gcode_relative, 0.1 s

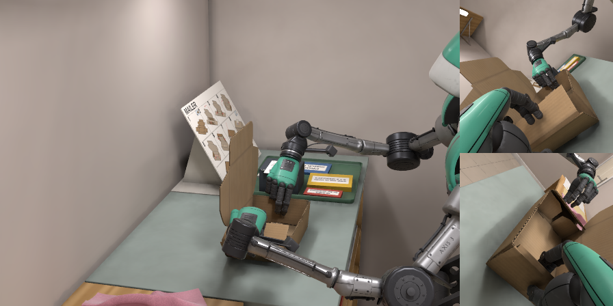R 556 -109 43, 19 7 -98, -2 100 7, 3, tips 15 41 121, 23 59 124, 7 59 123, -10 44 56, -22 42 51. L 559 183 84, 15 -57 -80, -1 81 -58, 44, tips 15 -18 124, 24 -76 126, 6 -76 125, -10 -41 67, -21 -39 60. Base. Camera 232 1517 736, 26 -91 -31, -96 -27 -1

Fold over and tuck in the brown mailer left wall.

T1 G91 G1 X0.0 Y0.0 Z0.0 A0.0 B0.0 C0.0 S0.3
T2 G91 G1 X-0.3 Y-6.4 Z-1.0 A-1.2 B0.1 C0.1 S43.8
